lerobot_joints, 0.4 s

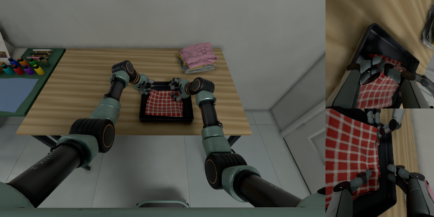R joints 27 -10 71 20 -61 -13, 691 -54 861, 57 46 -68, 77 0 64, 35, tips 0 -27 146, 12 25 147, -12 25 147. L joints 46 -7 44 20 -69 117, 708 64 843, 31 -43 -85, 37 -77 53, 0, tips 0 5 143, 12 -5 145, -12 -6 145. Torso joints 726. Base. Head 0 54. Camera 128 0 1478, 58 0 -81, 0 -100 0
{"right_j1.pos": 26.6, "right_j2.pos": -9.8, "right_j3.pos": 71.4, "right_j4.pos": 20.3, "right_j5.pos": -60.5, "right_j6.pos": -12.6, "right_grip.pos": 28, "right_thumb_x.pos": 0.0, "right_thumb_y.pos": -26.9, "right_thumb_z.pos": 145.9, "right_index_x.pos": 11.5, "right_index_y.pos": 25.3, "right_index_z.pos": 147.0, "right_middle_x.pos": -11.5, "right_middle_y.pos": 25.3, "right_middle_z.pos": 146.8, "left_j1.pos": 45.8, "left_j2.pos": -7.3, "left_j3.pos": 43.6, "left_j4.pos": 20.5, "left_j5.pos": -69.2, "left_j6.pos": 117.4, "left_grip.pos": 0, "left_thumb_x.pos": 0.0, "left_thumb_y.pos": 5.4, "left_thumb_z.pos": 143.0, "left_index_x.pos": 11.5, "left_index_y.pos": -4.5, "left_index_z.pos": 145.3, "left_middle_x.pos": -11.5, "left_middle_y.pos": -6.1, "left_middle_z.pos": 144.9, "t1.pos": 726.4, "forward.pos": 0.0, "left.pos": 0.0, "turn_left.pos": 0.0, "pan.pos": -0.1, "tilt.pos": 54.3}

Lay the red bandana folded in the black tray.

{"right_j1.pos": 26.6, "right_j2.pos": -9.8, "right_j3.pos": 71.4, "right_j4.pos": 20.3, "right_j5.pos": -60.6, "right_j6.pos": -12.6, "right_grip.pos": 28, "right_thumb_x.pos": 0.0, "right_thumb_y.pos": -27.2, "right_thumb_z.pos": 145.9, "right_index_x.pos": 11.5, "right_index_y.pos": 25.7, "right_index_z.pos": 147.0, "right_middle_x.pos": -11.5, "right_middle_y.pos": 25.7, "right_middle_z.pos": 146.8, "left_j1.pos": 46.1, "left_j2.pos": -7.5, "left_j3.pos": 43.2, "left_j4.pos": 20.3, "left_j5.pos": -69.0, "left_j6.pos": 117.6, "left_grip.pos": 0, "left_thumb_x.pos": 0.0, "left_thumb_y.pos": -5.1, "left_thumb_z.pos": 137.0, "left_index_x.pos": 11.5, "left_index_y.pos": 4.0, "left_index_z.pos": 140.3, "left_middle_x.pos": -11.5, "left_middle_y.pos": 3.4, "left_middle_z.pos": 140.9, "t1.pos": 726.5, "forward.pos": -0.2, "left.pos": 0.0, "turn_left.pos": 0.0, "pan.pos": -0.1, "tilt.pos": 54.3}
